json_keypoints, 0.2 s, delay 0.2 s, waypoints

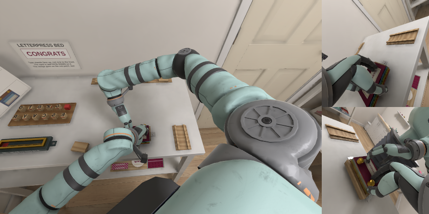R 409 -164 868, 0 1 -100, -98 21 1, 20, tips 12 23 104, 18 56 106, 4 56 105. L 320 -174 862, 2 -2 -100, -49 87 -2, 52, tips 13 -7 104, 18 -72 105, 4 -72 105. Base. Head -40 49. Camera 91 -51 1414, 45 -42 -79, -64 -77 5
{"right": {"points": [408.9, -165.8, 987.9, 428.1, -168.3, 867.8, 389.0, -160.0, 868.0], "thumb": [12.4, 23.4, 103.9], "index": [17.9, 56.4, 105.9], "middle": [3.6, 55.6, 104.6]}, "left": {"points": [318.4, -172.4, 982.3, 302.4, -142.6, 861.5, 338.1, -205.7, 863.0], "thumb": [12.8, -6.8, 104.4], "index": [17.8, -71.6, 104.9], "middle": [3.5, -72.2, 104.9]}, "base": [0.0, 0.0, 0.000], "head": [-0.698, 0.850]}

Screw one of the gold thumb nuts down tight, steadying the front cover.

{"right": {"points": [408.5, -163.2, 987.7, 424.4, -149.9, 867.7, 392.6, -176.1, 867.7], "thumb": [12.3, 22.5, 104.9], "index": [18.0, 55.0, 105.7], "middle": [3.4, 56.5, 105.6]}, "left": {"points": [320.2, -173.6, 975.5, 302.1, -141.1, 855.7, 338.5, -205.3, 855.4], "thumb": [12.9, -7.0, 104.4], "index": [17.8, -71.8, 104.9], "middle": [3.5, -73.3, 107.9]}, "base": [-0.3, -0.1, 0.000], "head": [-0.685, 0.852]}
